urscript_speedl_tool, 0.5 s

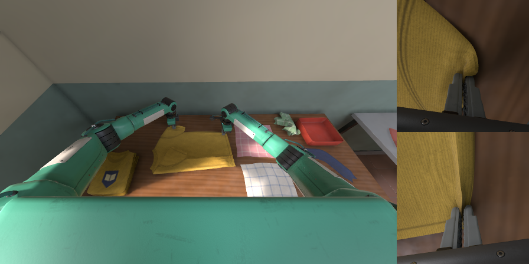R 170 742 522, -1 100 0, -9 -1 100, 4. L -171 742 572, 0 100 1, -9 -1 100, 4. Base. Head 0 54. Camera 1537, 0 81 58, 100 0 0

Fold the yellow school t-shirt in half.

speedl(in_tool([0.000, -0.002, -0.006, 0.00, 0.00, 0.00]), a=5) # right
rq_move(252) # right
speedl(in_tool([0.000, -0.005, -0.010, 0.00, 0.00, 0.00]), a=5) # left
rq_move(251) # left
set_base([0.000, 0.000, 0.000])
set_head([0.00, 0.00])
